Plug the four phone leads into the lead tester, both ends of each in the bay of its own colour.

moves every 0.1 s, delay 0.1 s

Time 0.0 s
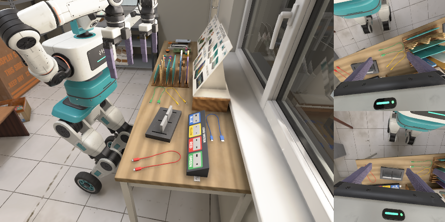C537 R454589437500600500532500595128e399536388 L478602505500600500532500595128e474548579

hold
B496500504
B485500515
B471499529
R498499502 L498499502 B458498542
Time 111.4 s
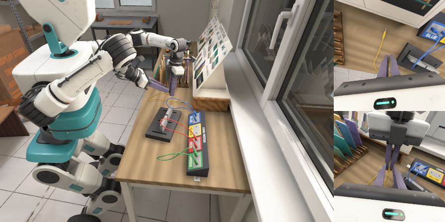C537 R500635475578557525531500405026e464555398 L506645477489599496531500405007e460585531

hold
hold
R499503500
R499508500501500499500
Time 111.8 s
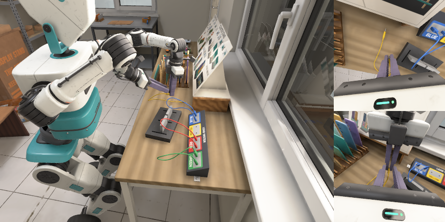C537 R500636475578557525531500405026e464555398 L506645477489599496531500405007e460585531

R500514500
R502517500501500498500
R504514501
R503509501500500499500
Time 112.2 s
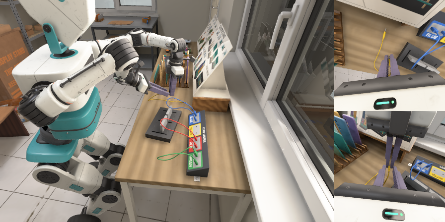C537 R501642475580554526531501405026e465559401 L506645477489599496531500405007e460585531

R502504501e503507501
hold
hold
R500499500500500500474
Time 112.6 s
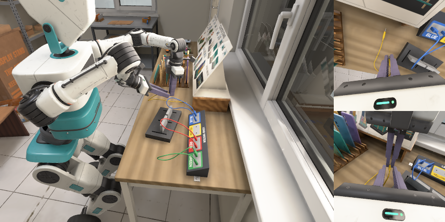C537 R501643475580554526531500405026e466561401 L506645477489599496531500405007e460585531

hold
hold
hold
R500500500
hold
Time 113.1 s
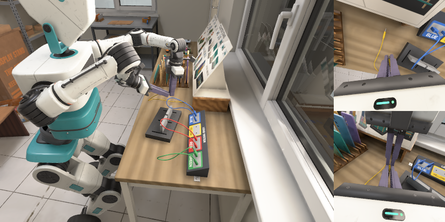C537 R501643475580554526531500405007e466561401 L506645477489599496531500405007e460585531

L500500500500500500518
hold
hold
hold
L501500500
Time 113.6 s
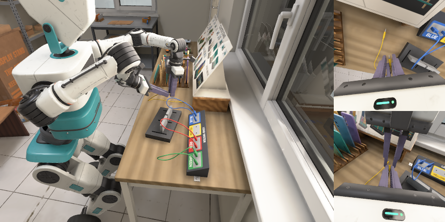C537 R501643475580554526531500405007e466561401 L506645477489599496531500405025e460585531

L506499502500501499500
L512499504500503498500
L519499506500507496500
L524499508501511494500
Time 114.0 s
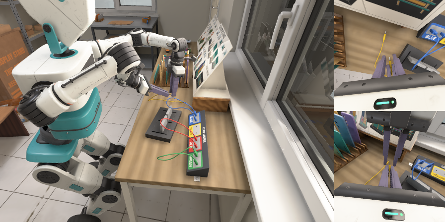C537 R501643475580554526531500405007e466561401 L510644478491600497528499404025e460585530

L525501509501513492500
L524503509501514491500
L522507509501514491500
L519510508500514491500
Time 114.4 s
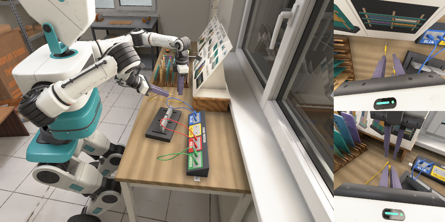C537 R501643475580554526531500405007e466561401 L521645482503600499507499400025e461585530

L514515506500514492500
L509517503501513492500
L505516501500509494500
L502513501500504497500
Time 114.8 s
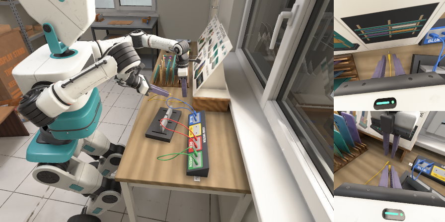C537 R501643475580554526531500405007e466561401 L526652484514599498487500401025e459589534

L501507501500501499500
hold
hold
L500504500
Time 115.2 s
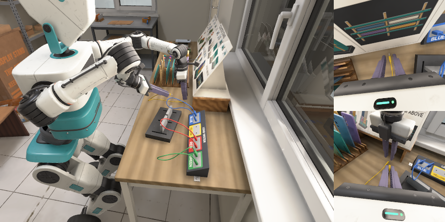C537 R501643475580554526531500405007e466561401 L527655484516599497485500401025e458590534

L501509500
L502515500500499500500
L502518500
L501515500500499500500
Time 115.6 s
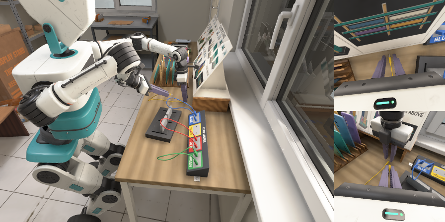C537 R501643475580554526531500405007e466561401 L527661484515599498485500401025e459592534

L501510500
hold
L500501500
L500500500500500500475
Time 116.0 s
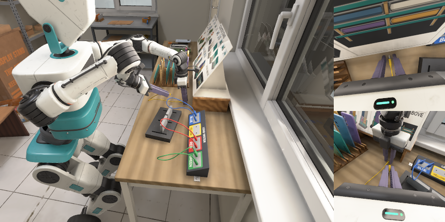C537 R501643475580554526531500405007e466561401 L528663484516599498486500401025e459594533

hold
hold
hold
hold
hold
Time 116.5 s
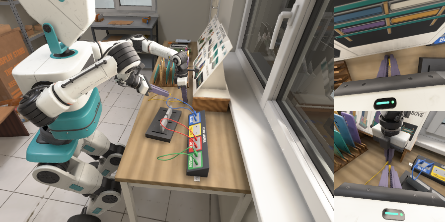C537 R501643475580554526531500405007e466561401 L528663484515599498486500401007e459594533

R500499500 L500499500
R500493500 L500493500
R500484499 L500484500
R501470497500501502500 L500470499499499501500
R502460495500503504500e493475480 L500460498498499501500
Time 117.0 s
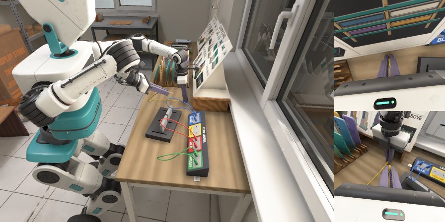C537 R501638475580555526530500405007e465557397 L527658484515599497486500401007e459591533

R503455491499504507500e492473475 L498456498498499502500
R505454487499504509500e493477471 L498456497497499504500
R508456480499504510500e494481467 L498460495496498505500
R510460474499505511500 L497464493495498504500
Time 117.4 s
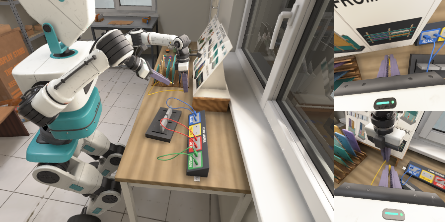C537 R503618470574564521525503403007e462546385 L527639483511599493488494401007e460582531

R512467467499506512500 L496470491495498504500
R514475461499506512500 L495476490495498505500
R517485456498506513500 L495484488495498505500
R518495454498507513500 L494491487494498505500
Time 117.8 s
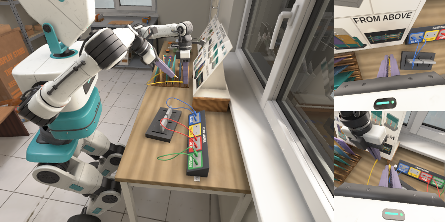C537 R509604454563577514516505401007e462545369 L525626479505599485492486401007e461578528

R518505453498507513500 L494497487494497505500
R518513453498506512500 L494500487495497505500
R518520456499506512500 L493503486495498505500
R517526459499506512500 L493505486495498505500
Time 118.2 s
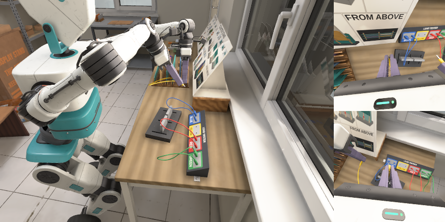C537 R517608433547588507506505400007e464552356 L522625473498597477498477403007e462580526

R516532464498506511500e505516487 L494505487495498504500
R515536467498506511500 L494503487495498504500
R514539472499505511500 L494501488495498504500
R513543477499505510500 L495500488495498504500
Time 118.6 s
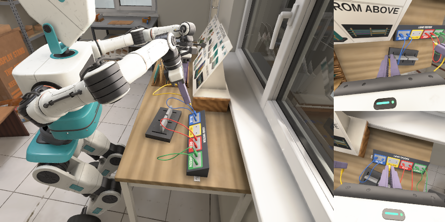C537 R524622418531595502496503400007e467560351 L519627467493595470502470405007e462582525

R511545483498505509500 L495497489495499504500
R508543489499504508500 L495493491496499503500
R505532494 L497493494498499502500
R503520498 L498495496
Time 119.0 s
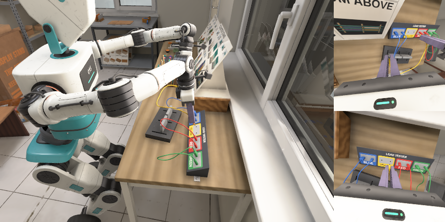C537 R529642411517599498489500401007e472570353 L517625463489592464506464407007e463583524

R502509500
hold
hold
hold
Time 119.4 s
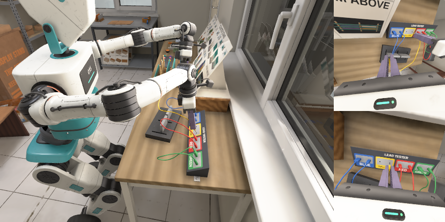C537 R529645411518598499489501401007e472571353 L517624462488592463506464407007e463582524

R500501500
R501503501
R502504500
R502505500
R503507500
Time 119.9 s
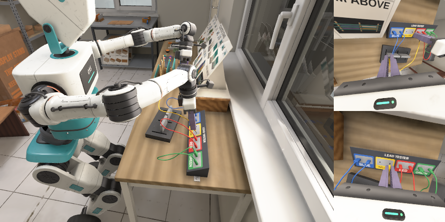C537 R530647411518598499489501401007e472572353 L517624462488592463506464407007e463582524

R504509499
R505510499
R505512500
R505512500
